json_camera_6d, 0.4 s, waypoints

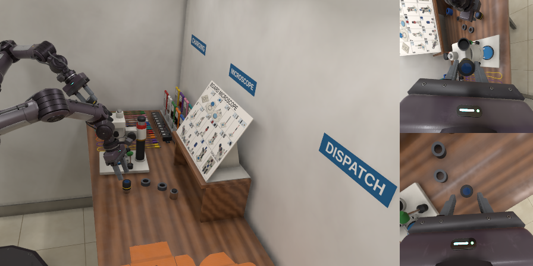R -329 174 1466, 26 89 37, -20 42 -88, 52. L -489 -143 1535, 62 76 20, -78 57 27, 36. Base. Camera 942, 11 -89 -45
{"right": {"position": [-0.329, 0.174, 1.466], "rotation": [0.945, -0.158, -0.287, -0.199, 0.421, -0.885], "gripper": 0.052}, "left": {"position": [-0.489, -0.143, 1.535], "rotation": [-0.092, 0.319, -0.943, -0.778, 0.568, 0.268], "gripper": 0.036}, "base": [0.000, 0.000, 0.000]}

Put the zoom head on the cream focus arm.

{"right": {"position": [-0.329, 0.174, 1.466], "rotation": [0.945, -0.157, -0.287, -0.199, 0.421, -0.885], "gripper": 0.052}, "left": {"position": [-0.479, -0.132, 1.544], "rotation": [-0.094, 0.329, -0.940, -0.777, 0.567, 0.276], "gripper": 0.020}, "base": [0.000, 0.000, 0.000]}
